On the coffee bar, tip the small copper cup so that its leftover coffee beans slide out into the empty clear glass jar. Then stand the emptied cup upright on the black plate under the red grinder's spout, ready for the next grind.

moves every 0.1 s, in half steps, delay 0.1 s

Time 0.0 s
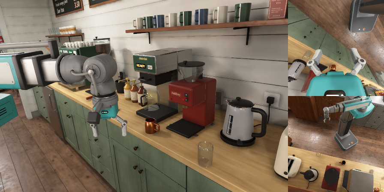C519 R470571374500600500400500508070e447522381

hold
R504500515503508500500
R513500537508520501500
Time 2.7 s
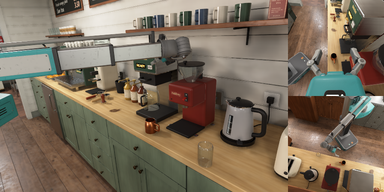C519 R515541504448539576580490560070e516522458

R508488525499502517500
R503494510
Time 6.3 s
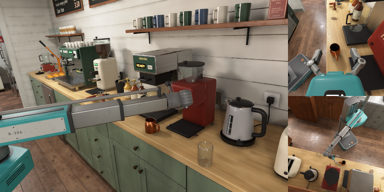C519 R517602508445536575581500559070e520584465

R500548500e499544498
R500550500e499544498
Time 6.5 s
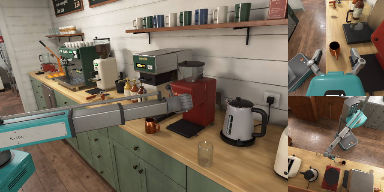C519 R517607508445536575581500559070e520589465

R500548500e499544498
R500544500e499544498
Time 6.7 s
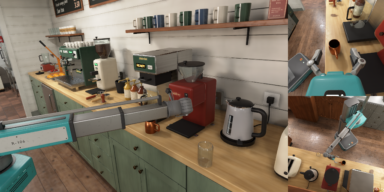C519 R517612508445536575581500559070e520594465

R500538500e500544497
R500528500e500532497
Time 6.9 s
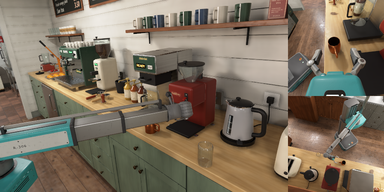C519 R517616508445535576581500559070e520599464

R500516500e499518498
R500508500e499508498
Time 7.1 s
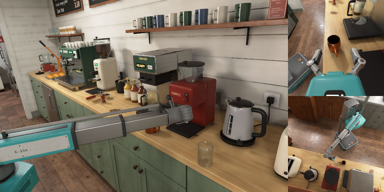C519 R517620508445534576581500559070e520603464

hold
hold
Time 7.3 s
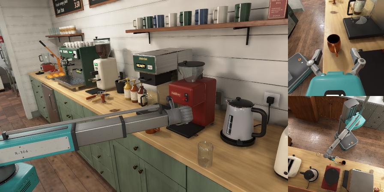C519 R517621508445534576581500559070e520604464

hold
R500502500
R500512500e499514498
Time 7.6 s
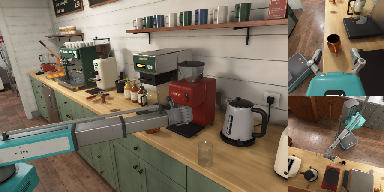C519 R517621508445534576581500559070e520604464

R500528500e499530498
R500544500e497540500
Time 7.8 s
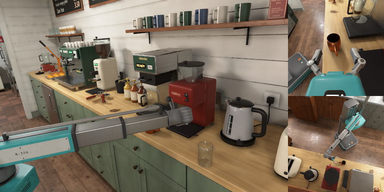C519 R517623508445534576581500559070e520605464

R500554500e496544501
R500556500e496544501
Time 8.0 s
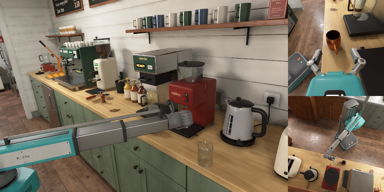C519 R517628508445535576581500559070e520610464

R500552500e497544500
R500552500e497544500
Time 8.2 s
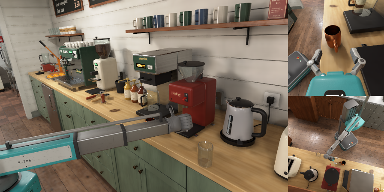C519 R517633508445536575581500559070e520615465

R500550500e497544500
R500550500e497544500
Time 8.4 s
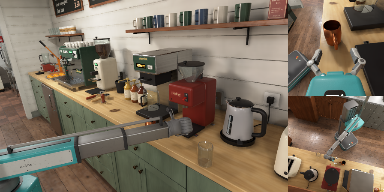C519 R517639508445536575581500559070e520620465

R500542500e499544498
R500530500e500538497
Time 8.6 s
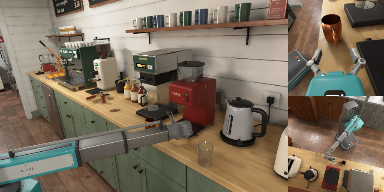C519 R517643508445536575581500559070e520625465

hold
hold
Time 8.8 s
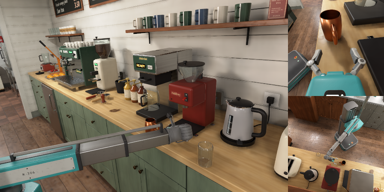C519 R517646508445534576581500559070e520629464

R496498501500500500480
R487500509500496500500
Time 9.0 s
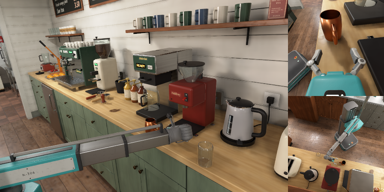C519 R517646508445534576581500559070e520629464

R476498518502492499500
R473498523502490499500
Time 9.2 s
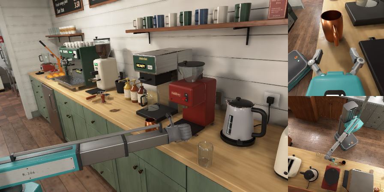C519 R515646510443534575580500560064e519629465

R472498526500492500500
R478500524500494500500
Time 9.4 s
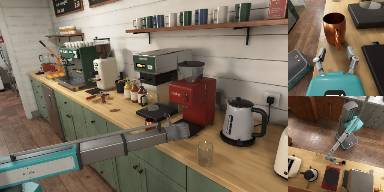C519 R512646512441534573577499563050e518629468

R485500516
R494500508500498500500
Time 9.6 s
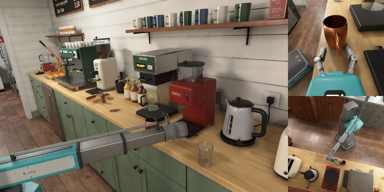C519 R510646515439534572576499565050e516629471

hold
R498500501
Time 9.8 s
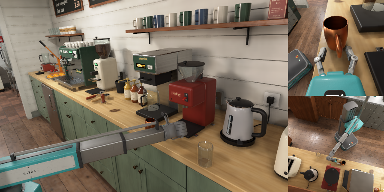C519 R509646515439534571576500565050e515629472

hold
hold
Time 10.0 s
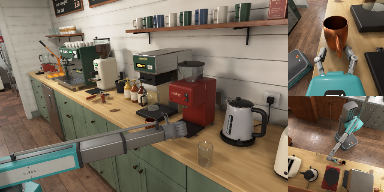C519 R509646515439534571576500565050e515629472

hold
R500500500500500500460
R500500500500500500460
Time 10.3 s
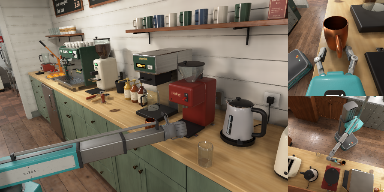C519 R509646515439534571576500565050e515629472

R500498500500500500460
R500498500501500502460
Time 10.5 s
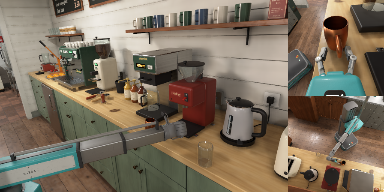C519 R509646515439534571576500565042e515629472

R500500500500500500461
hold
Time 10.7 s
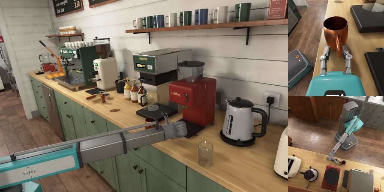C519 R509646515439534572576500565026e515629472

hold
hold
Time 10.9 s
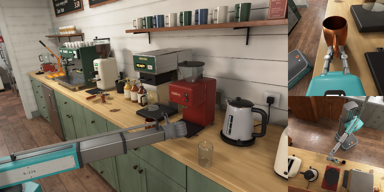C519 R509646515439534571576500565011e515629472

hold
hold
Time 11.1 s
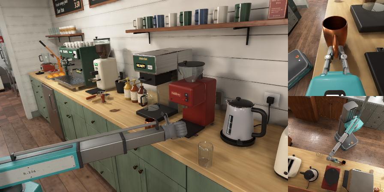C519 R509646515439534571576500565010e515629472

hold
hold
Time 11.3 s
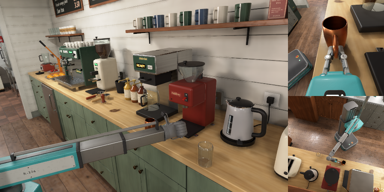C519 R509646515439534571576500565010e515629472

R500494500
R500482500e500484500
R500464500e500468500
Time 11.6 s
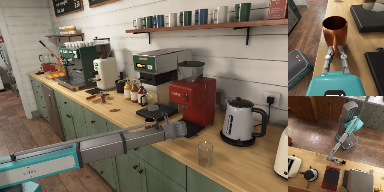C519 R509646515439534571576500565010e515629472

R500452500e502458499
R500446500e502456499
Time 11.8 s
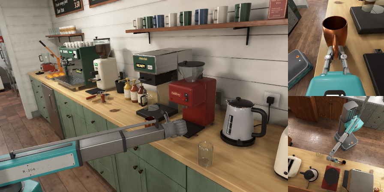C519 R509642515439534571576500565010e515626472

R500452500e502456499
R500464500500500500500e500464500
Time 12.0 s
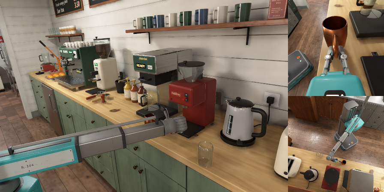C519 R509637515439534572576499565010e515620472

R500482500e500482500
hold
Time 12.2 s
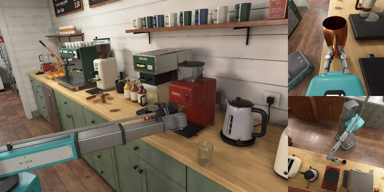C519 R509633515439534571576500565010e515616472

hold
R494498481501508502500
